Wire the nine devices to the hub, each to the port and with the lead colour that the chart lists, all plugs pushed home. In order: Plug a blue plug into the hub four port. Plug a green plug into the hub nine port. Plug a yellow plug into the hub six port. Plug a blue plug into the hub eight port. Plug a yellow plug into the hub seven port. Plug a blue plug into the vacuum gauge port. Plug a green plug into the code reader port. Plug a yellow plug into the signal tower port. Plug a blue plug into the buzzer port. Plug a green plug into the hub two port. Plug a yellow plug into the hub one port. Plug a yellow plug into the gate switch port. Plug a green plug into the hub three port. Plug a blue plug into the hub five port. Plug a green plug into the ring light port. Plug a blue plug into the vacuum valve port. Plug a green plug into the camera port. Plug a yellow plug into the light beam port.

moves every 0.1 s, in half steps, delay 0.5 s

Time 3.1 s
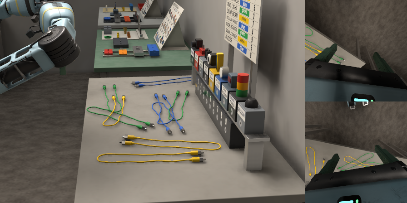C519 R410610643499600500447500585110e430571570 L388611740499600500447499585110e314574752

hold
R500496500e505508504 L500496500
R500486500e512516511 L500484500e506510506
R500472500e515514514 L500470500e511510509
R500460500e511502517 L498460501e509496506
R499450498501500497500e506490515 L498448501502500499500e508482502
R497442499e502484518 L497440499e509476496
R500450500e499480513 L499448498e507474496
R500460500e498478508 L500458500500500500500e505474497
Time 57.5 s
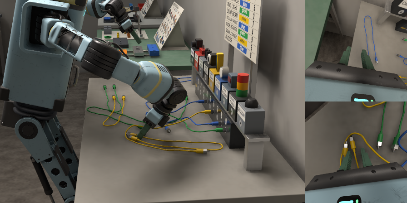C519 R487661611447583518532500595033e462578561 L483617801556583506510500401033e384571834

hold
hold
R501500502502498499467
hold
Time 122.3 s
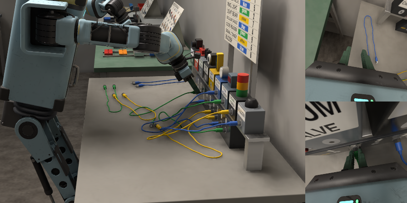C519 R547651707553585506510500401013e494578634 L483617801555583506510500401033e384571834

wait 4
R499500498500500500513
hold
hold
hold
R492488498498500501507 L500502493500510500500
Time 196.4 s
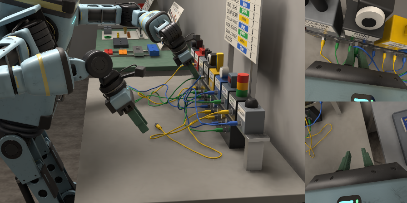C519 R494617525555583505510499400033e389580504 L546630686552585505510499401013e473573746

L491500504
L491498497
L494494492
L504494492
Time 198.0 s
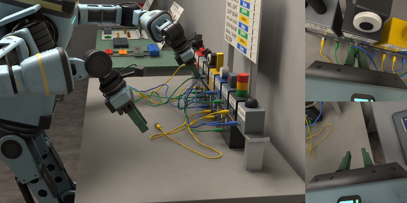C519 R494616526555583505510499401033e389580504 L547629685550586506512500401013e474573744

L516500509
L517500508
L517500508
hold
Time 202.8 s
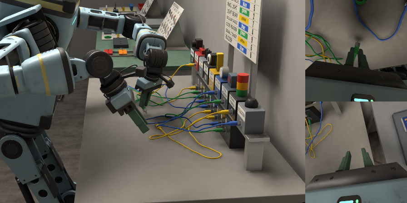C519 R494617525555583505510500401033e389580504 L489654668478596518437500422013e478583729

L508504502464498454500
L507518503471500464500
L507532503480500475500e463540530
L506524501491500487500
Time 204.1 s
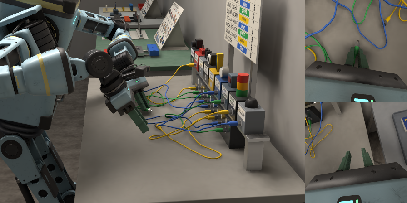C519 R494617525555583505510499401033e389580504 L492659669544583465437500422013e458594762

L500512500
L500510500500500500510
L500500500500500500508
hold
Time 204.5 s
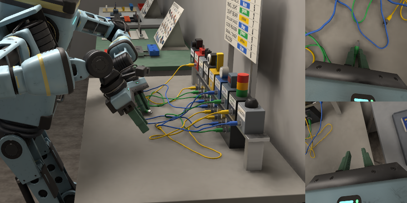C519 R494617525555583505510499401033e389580504 L492661669544583465437500422013e457595762

hold
hold
hold
hold
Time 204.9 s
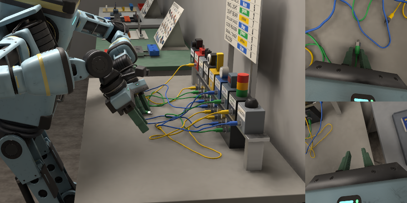C519 R494617526555583505510499401033e389580504 L492662669544583465437500422023e457596762

L500500500500500500479
hold
hold
hold
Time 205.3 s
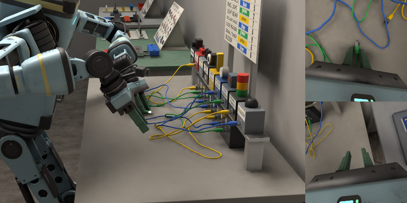C519 R494617525555583505510499401033e389580504 L492661669544583465437501422021e457596762

hold
hold
hold
hold
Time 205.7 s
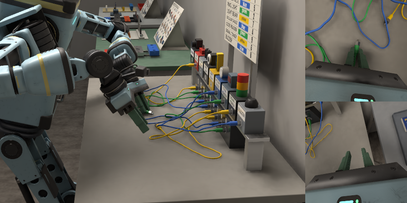C519 R494617525555583505510499400033e389580504 L492661669544583465437501422012e457596762

hold
hold
L500500500500500500510
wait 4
L505500497
L507500493500500500477
hold
hold
hold
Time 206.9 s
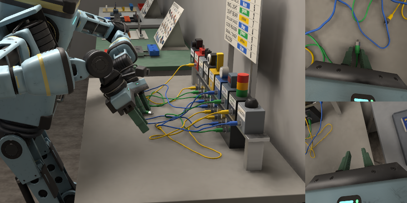C519 R494617525555583505510499401033e389580504 L492661669544583465437501422022e457596762

hold
hold
L501500502500500500514
hold
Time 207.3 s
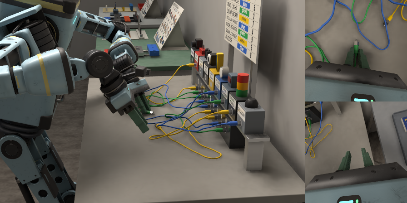C519 R494617525555583505510499400033e389580504 L493661668544583465437501422013e458596761

hold
hold
hold
L504502495
L506502494
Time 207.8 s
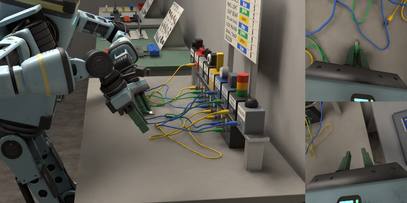C519 R494617525555583505510499401033e389580504 L493661669544583465437501422022e458596761

L505502497
L503500498
hold
hold
L500500500500500500473
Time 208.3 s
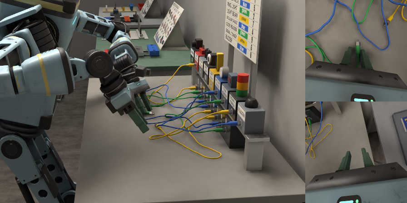C519 R494617525555583505510499401033e389580504 L494662668544583465437501422027e458596761

hold
hold
hold
hold
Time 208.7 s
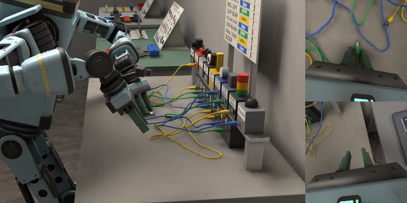C519 R494617525555583505510499401033e389580504 L494662668544583465437501422027e458596761

hold
L500476500
L500448500
L505418504501494502500e513448508
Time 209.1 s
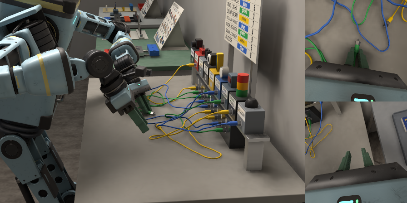C519 R494617525555583505510499401033e389580504 L494662668544583465437501422013e458596761

L515396512501486502500e518436505
L537394523501468502500e519438499
L560408535501450504500e522450490
L584430545501436504500e526464478
L600458551502428506500e530478465
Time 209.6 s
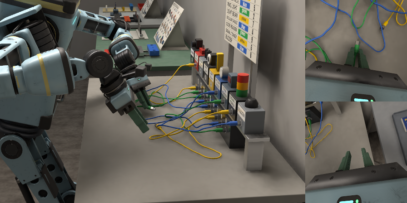C519 R494617525555583505510499401033e389580504 L494654668544583465437500422013e459594761

L611476546501434504500e531488460
L616488540499448503500e527492458
L608502528501468502500e523498463
L596506520500484500500
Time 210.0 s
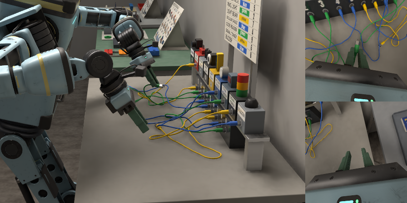C519 R494617525555583505510499401033e389580504 L505632674551584479463500407013e463581761

L573512511
L551508507
L526506502
hold
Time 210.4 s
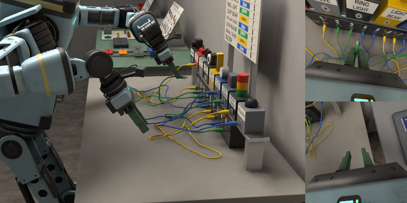C519 R494616525555583505510499400033e389580504 L529628683552585503506500400013e469578753

hold
hold
hold
L498500501502500499500
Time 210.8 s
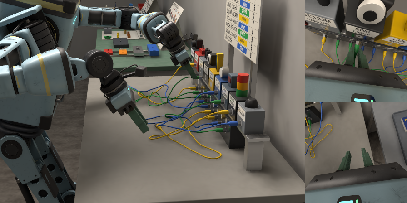C519 R494617525555583505510499401033e389580504 L543630686551586505511500401013e472578747

hold
L504500499
L510500500
L513500501
L514500503
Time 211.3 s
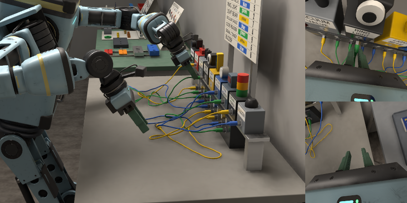C519 R494617525555583505510499401033e389580504 L543630685552585505510500401013e472578747

L511500502
hold
hold
L514500503
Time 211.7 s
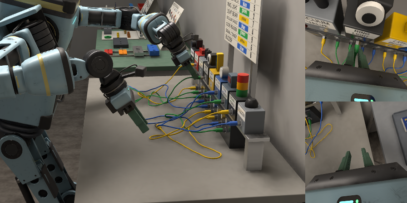C519 R494617525555583505510499400033e389580504 L544630685552585506510500401013e473578746

L519500504
L524498503
L527498504
hold
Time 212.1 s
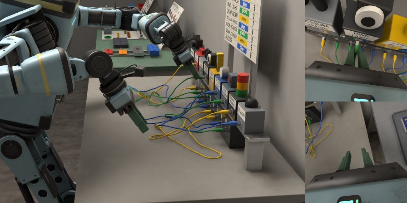C519 R494617525555583505510499401033e389580504 L545630686552585506510500401013e473578746

hold
L506500501
L496500501
L493500500
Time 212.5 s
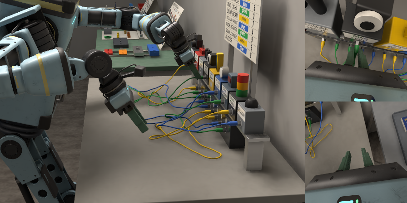C519 R494616525555583505510499401033e389580504 L547630686551586506510500401013e473578745

hold
hold
L497498499500500500500
hold
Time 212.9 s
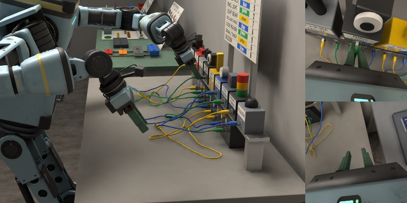C519 R494617525555583505510499401033e389580504 L547630686552585506510500401013e473578745

hold
hold
L500500500
hold
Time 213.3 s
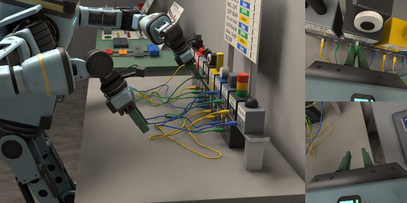C519 R494617525555583505510499400033e389580504 L547630686553585505510500401013e473579746

hold
hold
L498500501500500500513
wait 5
L500498500500500500507
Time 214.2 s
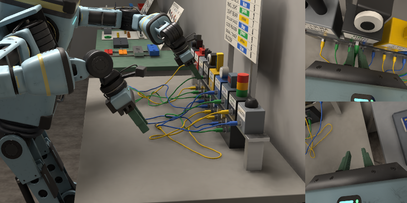C519 R494617525555583505510499401033e389580504 L547630686553585505510500401013e473579745

L489486498
L473466496501500502500
L454452497
L439450495
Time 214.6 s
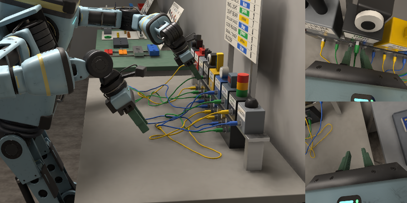C519 R494617525555583505510499401033e389580504 L547630686553585505510500401026e473579746

L433464502500494500500
L437488514500486500500
L435510539500468500500
L423522569500448500500e478508535
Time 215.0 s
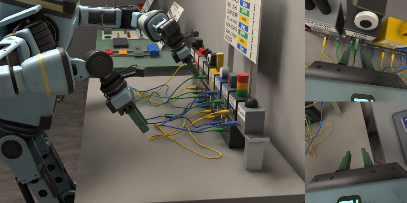C519 R494617525555583505510499401033e389580504 L543625685552585506510500401033e473577747

L418528589501436502500
L419530598501428502500
L420532603500424500500e471490539
L420530603502424499500e472458541
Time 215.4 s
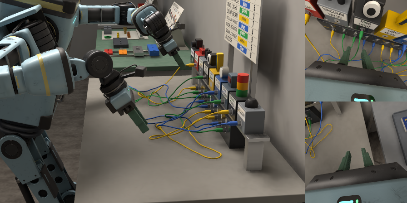C519 R494617525555583505510500401033e389580504 L529619687552585510518500402033e470574752

L421528602503426501500e470450537
L420530603501424502500e460474541
L420530603501424502500e450502548
L417534602499424503500e440518550
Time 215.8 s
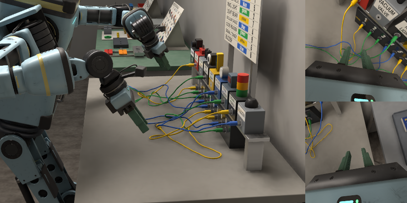C519 R494617525555583505510500401033e389580504 L511625706542585533562500422033e464577760

L419530601501424502500e431516552
L421528602501424502500e424512552
L422536599501428502500e419512548
L422542596501430502500
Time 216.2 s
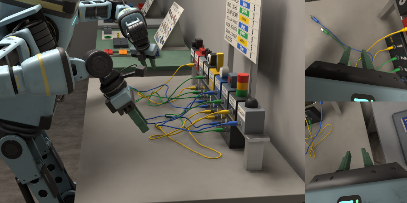C519 R494617525555583505510500401033e389580504 L494631729518584551594499467033e456569770

L434550584501440502500
L447562565501458502500
L467562544500474500500
L484552523
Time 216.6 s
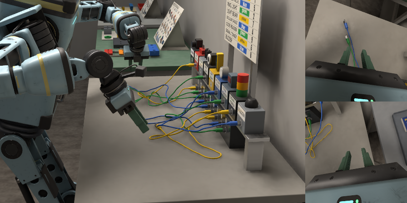C519 R494617525555583505510500401033e389580504 L476638751487584553597500523033e441573781

L493534507
L498514501
hold
hold
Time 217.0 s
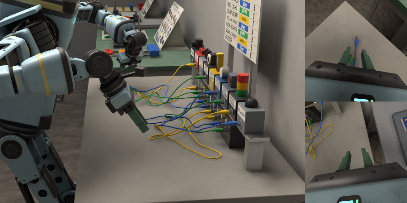C519 R494617526555583505510499401033e389580504 L462650768467583545581500559033e426576788

L499500503
L492508517501500502500
L486516529
L486526526
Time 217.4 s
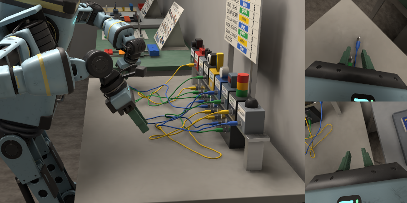C519 R494617525555583505510499400033e389580504 L461656769466583544579500561033e424578789

L492530517
L497520509502502499500
hold
L499500498500500500500
L500500500500500500467
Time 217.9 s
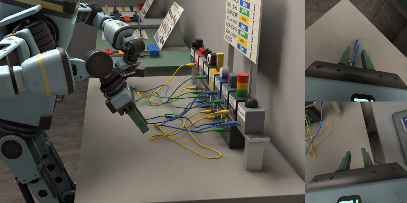C519 R494617525555583505510499401033e389580504 L459657773466583544579501561033e422578789

L500500500
hold
hold
hold
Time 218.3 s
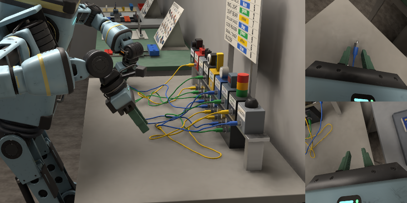C519 R494617525555583505510499401033e389580504 L458662775466583545580500560033e421579789

hold
L500474500
L500444500
L503412498500502500500
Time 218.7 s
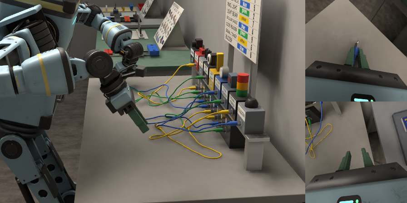C519 R494617525555583505510499401033e389580504 L458662775466583545580500560012e421579789

L508390490501510502500e481468508
L526388470501528502500e506468501
L546400450500546500500e533474492
L565432429500564500500
L577464414498578501500
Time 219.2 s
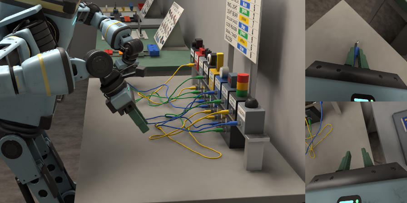C519 R494617525555583505510499401033e389580504 L458656775467583545580500560012e419577790

L584484407498584501500
L584494407499584498500e574492467
L584496407499584498500
L584496407497584499500
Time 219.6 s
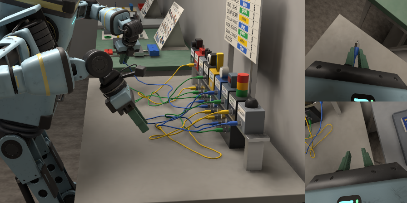C519 R494617525555583505510499400033e389580504 L464633769477583550590500543012e420571790

L583496405497586499500
L585498404498586501500e540490473
L589498406498584501500e535488474
L594498410497582499500e531490474
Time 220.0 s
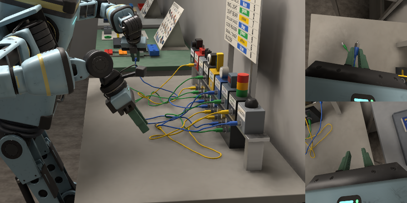C519 R494617525555583505510499400033e389580504 L482628749509584554599500483012e436569784

L601502422497574499500
L612506436498562501500
L612510463497540499500
L604512485499522498500e534504465
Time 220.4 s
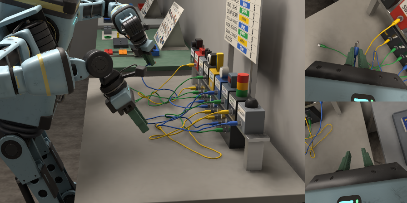C519 R494617526555583505510499401033e389580504 L500627729538584538569501428012e447568777

L579512499e527502472
L554508505e518504480
L528506505
hold
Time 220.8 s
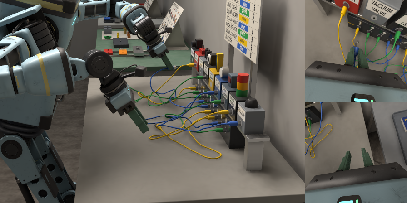C519 R494617525555583505510499400033e389580504 L522627712551585512521501402012e456567770

hold
hold
L501500502498500501500
hold
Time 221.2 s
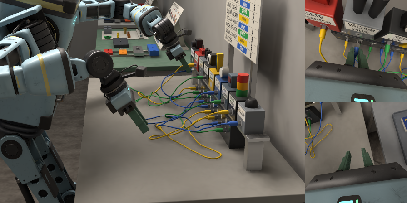C519 R494617525555583505510499400033e389580504 L540630710552585506511501401012e462568764

L504500502
L508500502497500499500
L513500501
L516500502
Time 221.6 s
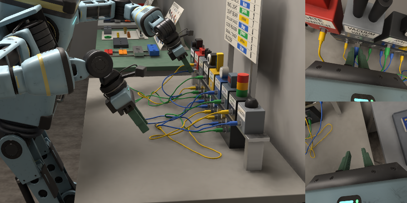C519 R494617525555583505510499401033e389580504 L541630710552585506511501401012e462568763

L517500500
L516498502
hold
L510498500
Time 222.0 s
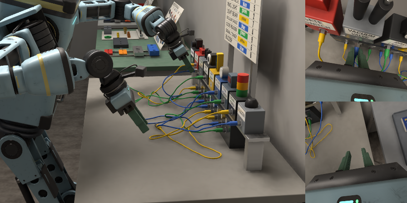C519 R494617525555583505510499401033e389580504 L542630710552585505511499401012e462568764

hold
hold
L516498502
L521498503
